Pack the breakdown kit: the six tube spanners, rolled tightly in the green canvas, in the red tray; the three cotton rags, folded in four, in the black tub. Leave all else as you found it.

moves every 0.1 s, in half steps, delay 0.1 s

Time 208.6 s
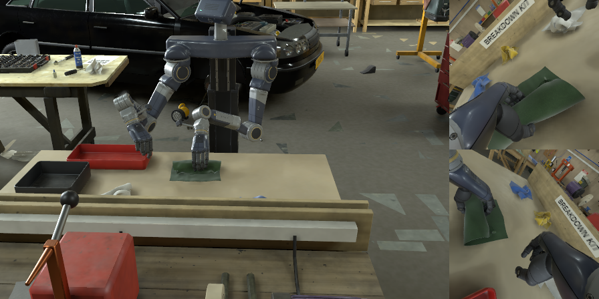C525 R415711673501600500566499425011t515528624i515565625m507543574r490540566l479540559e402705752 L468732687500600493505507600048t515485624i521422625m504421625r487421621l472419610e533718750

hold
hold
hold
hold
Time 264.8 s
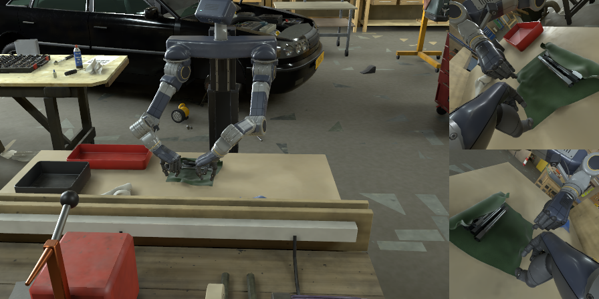C525 R442731663500600501598500479014t515526624i516567625m506544574r490540566l479539560e409702737 L480731653500600500598500479014t515474624i515433625m506456574r490460567l478461560e535696713

R500514503 L504514501
hold
hold
hold
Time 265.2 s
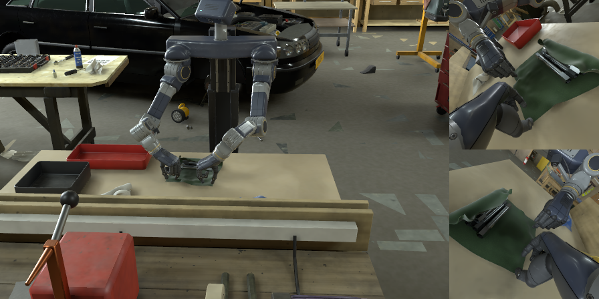C525 R442733663499600500598501479014t515526624i516567625m506544574r490540566l479539560e410703738 L481734653500600500598500480014t515474624i515433625m506456574r490460567l478461560e535697713

hold
L500500503
L500502503
L503504503
L503504503
L501504501
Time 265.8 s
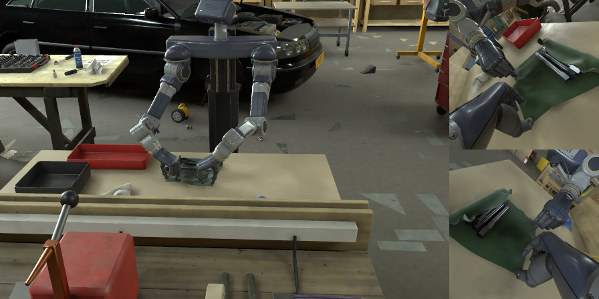C525 R442733663499600500598501479014t515526624i516567625m506544574r490540566l479539560e410703738 L480734653500600500598500480013t515473624i515433625m506456574r490460567l478461560e535697713

hold
L503506503
R501500501
Li500499501
hold
Lt499501500
hold
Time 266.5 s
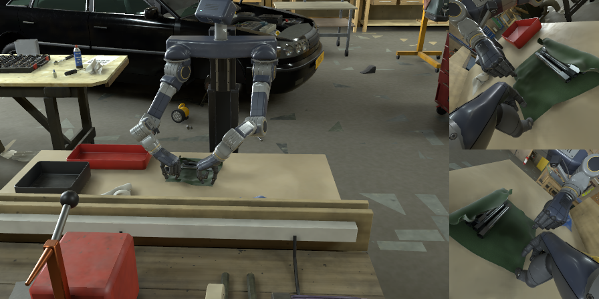C525 R442733663499600500598501479014t515526624i516567625m506544574r490540566l479539560e410703738 L480734653500600499598500480013t515473624i515433626m506456574r490460567l478461560e535697713

L500506503t500496500i500506500
L497504503500502500500
L496504504t500495500i500506500
L496504504t500496500i501507500
L496504504t500496500i501506500
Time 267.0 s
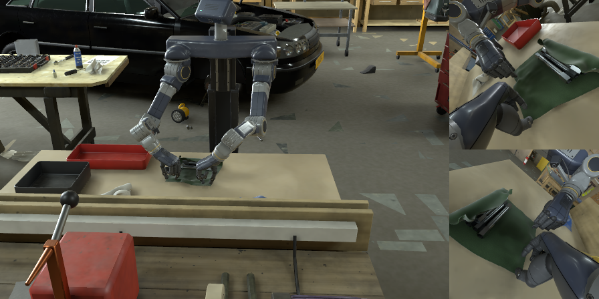C525 R442733663499600500598501479014t515526624i516567625m506544574r490540566l479539560e410703738 L479734654500600499598500479007t515470624i515439626m506456574r490460567l478461560e535697713

L496504504t500496500i501507500
L496504504t500495500i501507499
L496504504t500495500i501507499
L496502504t500495500i501506499
